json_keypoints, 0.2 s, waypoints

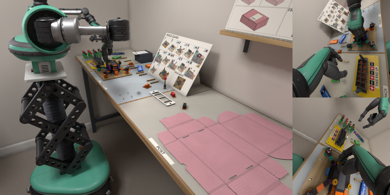R 360 134 92, 1 -1 -100, 9 100 0, 7, tips 14 35 124, 24 57 125, 6 57 124, -9 41 58, -21 41 52. L 384 354 185, 0 0 -100, -64 77 -1, 21, tips 15 -22 125, 16 -72 125, 6 -44 75, -10 -40 66, -21 -39 60. Base. Camera 2 -1163 494, 40 79 -47, 89 -46 -1
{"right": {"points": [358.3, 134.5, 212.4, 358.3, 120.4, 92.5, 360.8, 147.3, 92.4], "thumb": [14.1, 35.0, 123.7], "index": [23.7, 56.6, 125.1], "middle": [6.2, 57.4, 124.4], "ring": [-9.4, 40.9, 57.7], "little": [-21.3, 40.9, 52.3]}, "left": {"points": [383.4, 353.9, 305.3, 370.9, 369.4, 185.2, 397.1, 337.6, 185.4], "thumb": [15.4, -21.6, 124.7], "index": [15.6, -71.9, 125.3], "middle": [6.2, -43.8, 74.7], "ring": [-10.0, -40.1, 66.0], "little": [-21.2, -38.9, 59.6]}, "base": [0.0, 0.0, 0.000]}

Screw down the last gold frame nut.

{"right": {"points": [359.4, 134.3, 211.9, 355.2, 124.3, 92.0, 364.1, 142.2, 91.8], "thumb": [17.1, 44.0, 120.7], "index": [22.4, 51.3, 123.1], "middle": [6.1, 53.8, 122.9], "ring": [-10.4, 41.7, 55.9], "little": [-21.2, 41.3, 51.4]}, "left": {"points": [383.2, 353.9, 305.1, 370.8, 369.3, 185.0, 396.7, 337.8, 185.2], "thumb": [15.5, -21.6, 124.8], "index": [15.5, -70.9, 125.4], "middle": [5.4, -43.8, 75.2], "ring": [-10.1, -40.1, 66.5], "little": [-20.8, -38.9, 59.7]}, "base": [0.1, 0.0, 0.000]}
